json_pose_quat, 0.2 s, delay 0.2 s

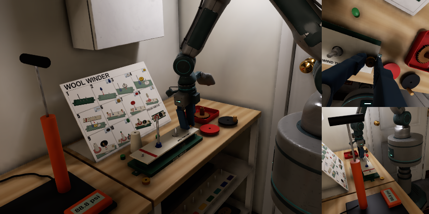R 473 125 62, 2 -12 -99, 11 -99 12, 24. Base. Camera -129 870 517, 66 -65 -37, -71 -70 -6
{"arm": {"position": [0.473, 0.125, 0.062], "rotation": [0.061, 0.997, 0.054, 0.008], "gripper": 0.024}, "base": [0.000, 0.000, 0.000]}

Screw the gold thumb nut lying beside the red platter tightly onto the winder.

{"arm": {"position": [0.463, 0.129, 0.062], "rotation": [0.054, 0.911, -0.409, -0.023], "gripper": 0.009}}
